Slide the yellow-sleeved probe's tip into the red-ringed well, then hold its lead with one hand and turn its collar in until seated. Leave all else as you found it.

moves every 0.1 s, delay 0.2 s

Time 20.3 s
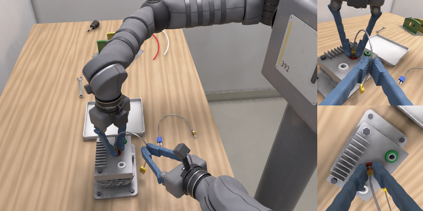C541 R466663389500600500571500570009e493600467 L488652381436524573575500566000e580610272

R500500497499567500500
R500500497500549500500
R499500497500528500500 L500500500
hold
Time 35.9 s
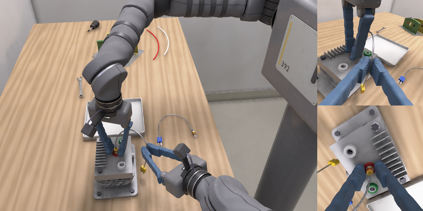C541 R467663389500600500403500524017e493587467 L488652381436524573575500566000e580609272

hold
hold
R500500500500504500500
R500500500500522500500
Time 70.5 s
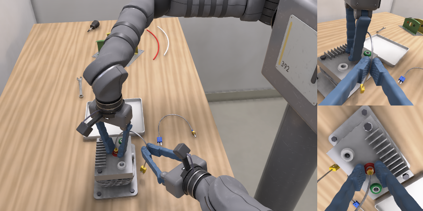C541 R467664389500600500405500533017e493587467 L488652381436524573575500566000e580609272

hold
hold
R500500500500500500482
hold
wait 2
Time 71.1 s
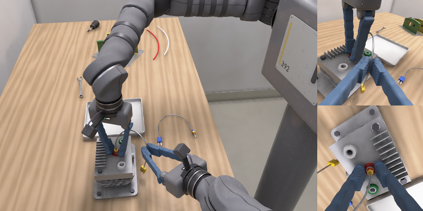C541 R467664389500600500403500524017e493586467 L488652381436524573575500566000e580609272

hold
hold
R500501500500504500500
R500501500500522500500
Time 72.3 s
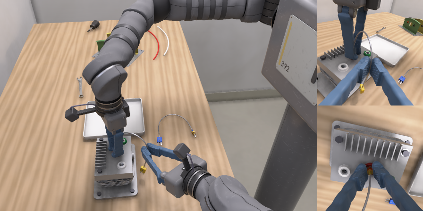C541 R467663389500600500462500593009e493592467 L488652381436524573575500566000e580609272

R500501500500570500500
R500501500500571500500
R500501500500571500500e501518499
R500501500500571500500e502520499
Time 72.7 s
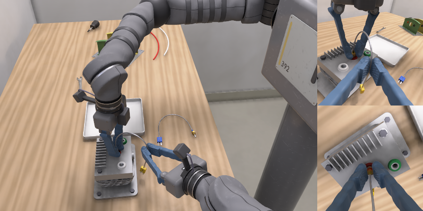C541 R467663389500600500538500592009e493596468 L488652381436524573575500566000e580609272

R500501500500570500500
R500501499500570500500
R500501499500566500500
R500501499500548500500
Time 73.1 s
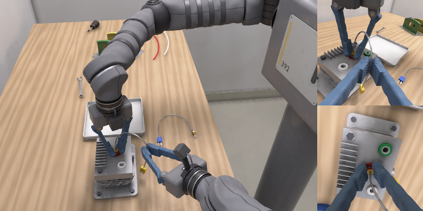C541 R467663389500600500593500537009e493601468 L488652381436524573575500566000e580609272

R500501499500527500500
hold
hold
hold
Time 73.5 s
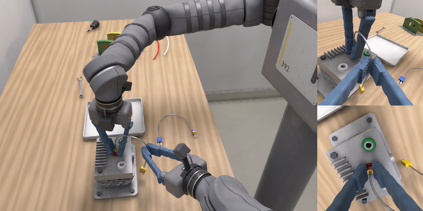C541 R467663389500600500598500479009e494605467 L488652381436524573575500566000e580609272

hold
R500501499499500500510
R500501499499500500508
hold
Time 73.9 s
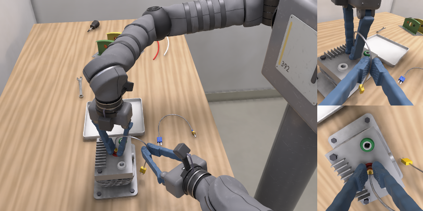C541 R467664389500600500597500476009e494605467 L488652381436524573575500566000e580609272

R500501499500499500500
R500500500
hold
R500500500500488500500
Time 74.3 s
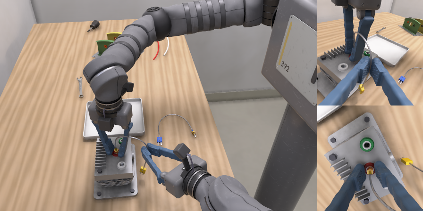C541 R467664388500600500597500476017e494606467 L488652381436524573575500566000e580609272

R500500500500467500500
R500500500500447500500
R500500500500436500500
R500500500500432500500
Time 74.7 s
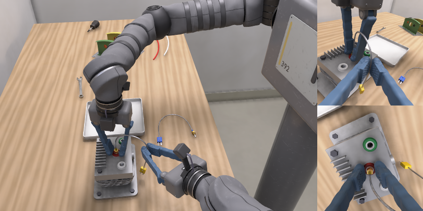C541 R467664388500600500600500495017e494605467 L488652381436524573575500566000e580609272

R500500500500431500500
R500500500500430500500
R500500500500430500500
R500500500500430500500
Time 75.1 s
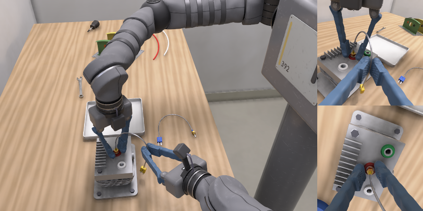C541 R467664388500600500576500565017e493599467 L488652381436524573575500566000e580609272

R500500500500430500500e500489500
R499500500500430499500
R500500500500430499500
R499500500500430500500
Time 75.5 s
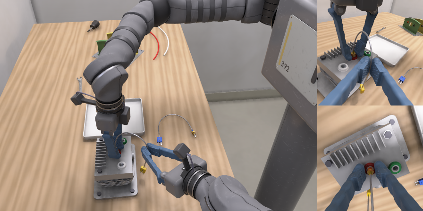C541 R467664388500600500508500600017e493594467 L488652381436524573575500566000e580609272

R500500500500430500500
R500500500500429500500
R500500500500429499500
R500500501500441499500
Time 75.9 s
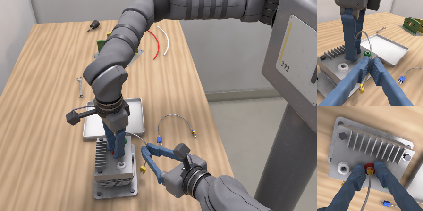C541 R467664388500600500435500576017e493590467 L488652381436524573575500566000e580609272

R500500500499463500500
R500500500499483500500
hold
hold
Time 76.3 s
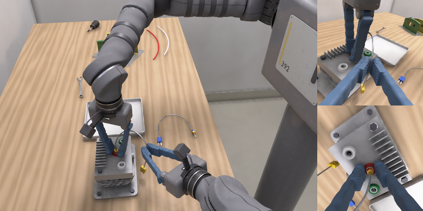C541 R467664388500600500403500526017e493587467 L488652381436524573575500566000e580609272

hold
R500500500500500500482
hold
hold
hold
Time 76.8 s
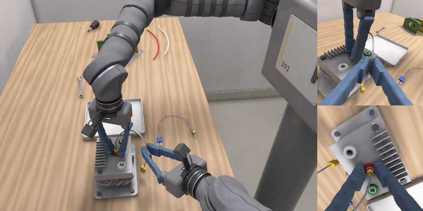C541 R467664388500600500403500524017e493586467 L488652381436524573575500566000e580609272

hold
hold
R500501501500504500500
R500501501500522500500
R500501501500543500500
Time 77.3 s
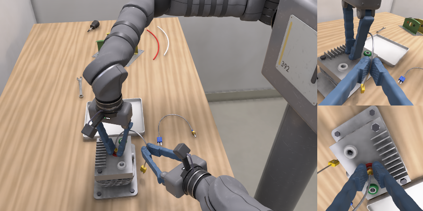C541 R467663388500600500403500524009e493586467 L488652381436524573575500566000e580609272

R500501500500560500500
R500501500500567500500e500515501
R500501500500570500500
R500501500500570500500
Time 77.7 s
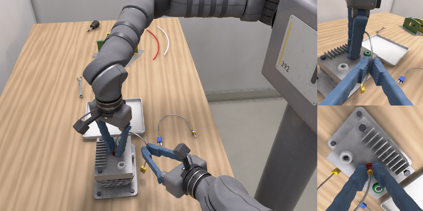C541 R467663388500600500417500556009e493588467 L488652381436524573575500566000e580609272

R501501500500570500500
R501501500500570500500
R501501500500570500500
R501501500500571499500
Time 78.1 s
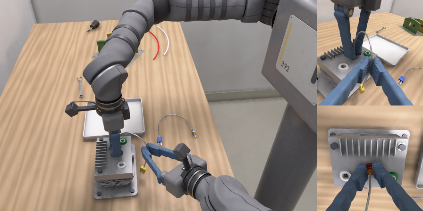C541 R466663389500600500481500598009e493592468 L488652381436524573575500566000e580609272

R501501500500571499500
R501501500500570499500
R501501499500570500500
R500501499500570500500e502519498
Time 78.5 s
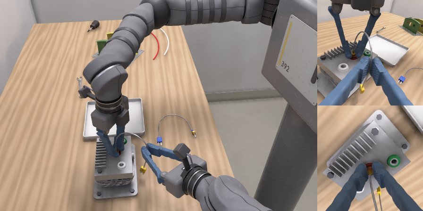C541 R467663389500600500556500583009e493597468 L488652381436524573575500566000e580609272

R500501499500570500500e502520498
R500501499500567500500e503520498
R500501499500549500500
hold
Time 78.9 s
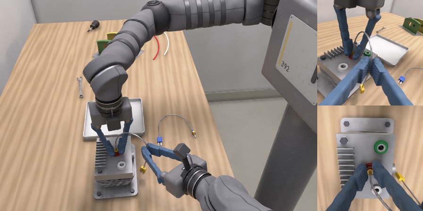C541 R467663389500600500598500519009e494602467 L488652381436524573575500566000e580609272

hold
hold
hold
hold
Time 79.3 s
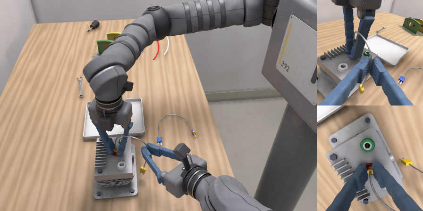C541 R467663389500600500597500477009e494605467 L488652381436524573575500566000e580609272

R500501499500500500510
R500501499500500500508
hold
hold
hold
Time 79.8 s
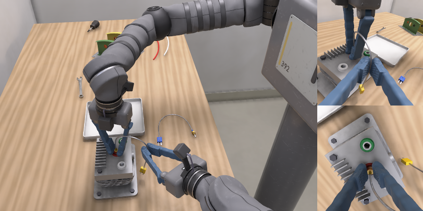C541 R467664389500600500597500475009e494605467 L488652381436524573575500566000e580609272

hold
R500500500500488500500
R500500500500467500500
R500500500500447500500
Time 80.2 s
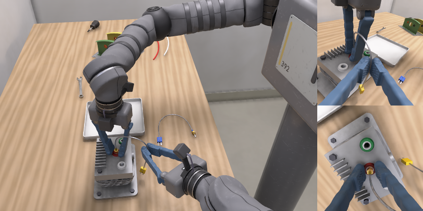C541 R467664389500600500597500476017e494606467 L488652381436524573575500566000e580609272

R500500500500435500500
R500500500500431500500
R500500500500430500500
R500500500500430500500
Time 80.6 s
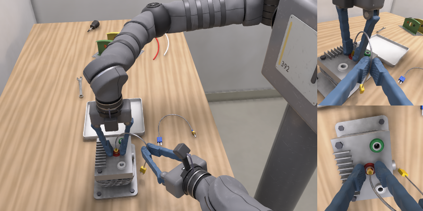C541 R467664389500600500598500522017e494602467 L488652381436524573575500566000e580609272

R500500500500430499500
R500500500500430499500
R500500500500430499500
R500500500499430500500
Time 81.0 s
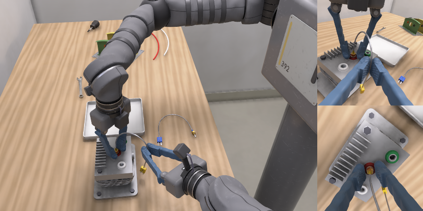C541 R467664389500600500554500584017e493596467 L488652381436524573575500566000e580609272

R500500500499430500500e500490501
R499500500499430500500e500491500
R500500500500430500500
R500500500500430500500
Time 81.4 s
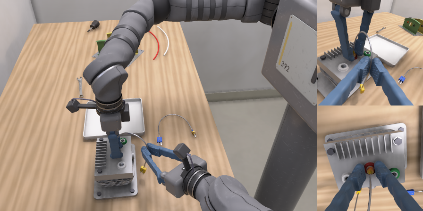C541 R467664389500600500479500598017e493592467 L488652381436524573575500566000e580609272

R500500500500430500500
R500500500500442500500
R499500500500462500500
hold
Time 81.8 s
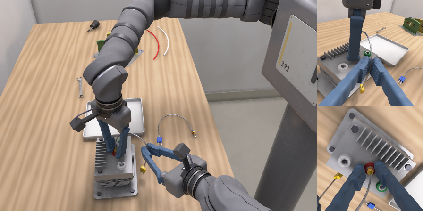C541 R467664389500600500416500554017e493588467 L488652381436524573575500566000e580609272

hold
hold
hold
R500500500500500500482
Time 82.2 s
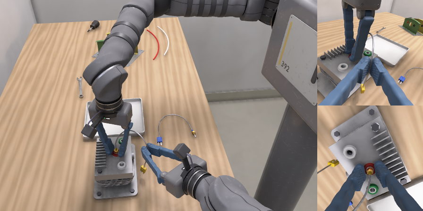C541 R467664388500600500403500524017e493586467 L488652381436524573575500566000e580609272

hold
hold
hold
hold
hold
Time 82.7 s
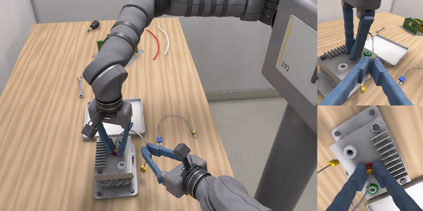C541 R467663388500600500403500523010e493586467 L488652381436524573575500566000e580609272

R500501500500504500500
R500501500500521500500
R500501500500542500500
R500501500500558500500
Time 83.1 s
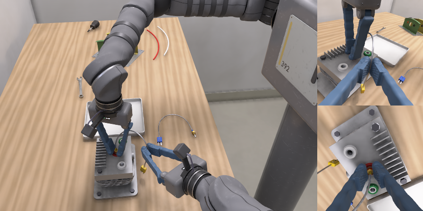C541 R467663388500600500403500525009e493586467 L488652381436524573575500566000e580609272

R500501500500565500500
R500501500500567500500
R500501500500568500500e500516503
R500501500500568500500
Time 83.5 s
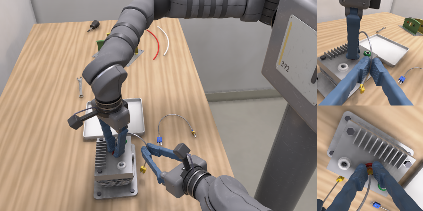C541 R467663388500600500435500576009e493588467 L488652381436524573575500566000e580609272

R500501500500568500500
R500501500500568500500
R500501500500568500500
R500501500500568500500
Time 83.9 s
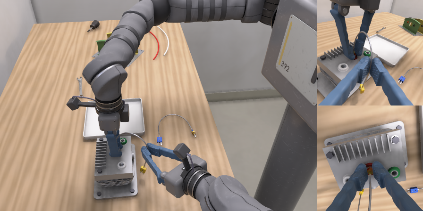C541 R467663389500600500506500600009e493593468 L488652381436524573575500566000e580609272

R500501500500568500500
R500501500500568500500
R500501499500567500500
R500501499500568500500
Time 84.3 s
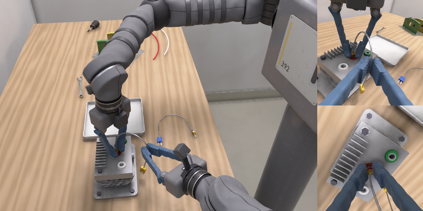C541 R467663389500600500573500569009e493597468 L488652381436524573575500566000e580609272

R500501499500566500500e502519498
R500501499500557500500
R500501499500546500500
R500501499500535500500
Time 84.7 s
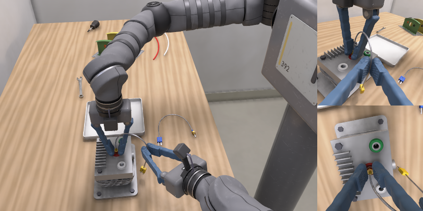C541 R467663389500600500600500501009e494602467 L488652381436524573575500566000e580609272

R500501499499527500500
R500501499499518500500
hold
hold
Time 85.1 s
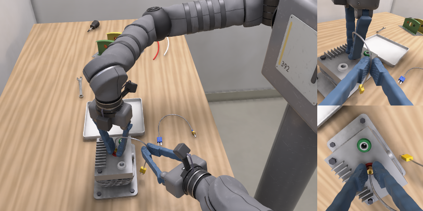C541 R467663389500600500593500462010e494606467 L488652381436524573575500566000e580609272

hold
hold
R500501500500501500511
hold
hold
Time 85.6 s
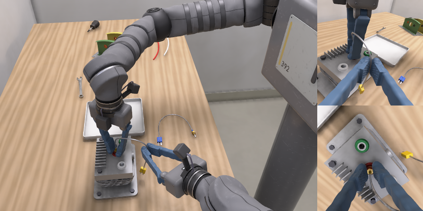C541 R467663389500600500590500457009e494607467 L488652381436524573575500566000e580609272

hold
R500499500500499500500
R500495500500492500500
R500492500500483500500
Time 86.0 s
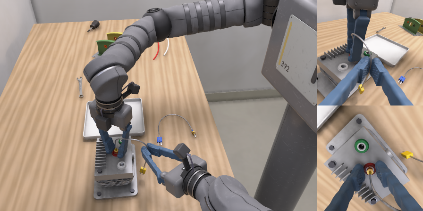C541 R467664389500600500590500457021e494607467 L488652381436524573575500566000e580609272

R500492500500467500500
R500495500500453500500
R500498500500443500500
R500499500500439500500
